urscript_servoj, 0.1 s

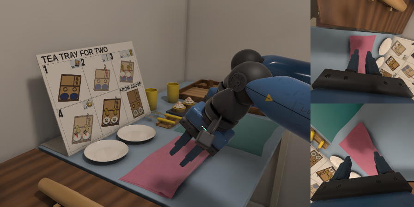R joints -20 0 100 -10 -77 -41, 510 -96 81, 42 -2 -91, -79 47 -38, 64. L joints -21 -9 111 -12 -69 -70, 487 102 107, 57 -2 -82, 82 -3 57, 22. Torso joints 742. Base. Camera 254 577 411, 51 -80 -33, -84 -54 0
servoj([-0.3557, 0.0040, 1.7471, -0.1733, -1.3504, -0.7127]) # right
rq_move(83) # right
servoj([-0.3739, -0.1535, 1.9307, -0.2071, -1.2006, -1.2158]) # left
rq_move(195) # left
set_torso([0.742])
set_base([0.000, 0.000, 0.0000])

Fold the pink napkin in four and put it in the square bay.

servoj([-0.3627, 0.1093, 1.6606, -0.1296, -1.4714, -0.4431]) # right
rq_move(44) # right
servoj([-0.3746, -0.1549, 1.9314, -0.2079, -1.2004, -1.2153]) # left
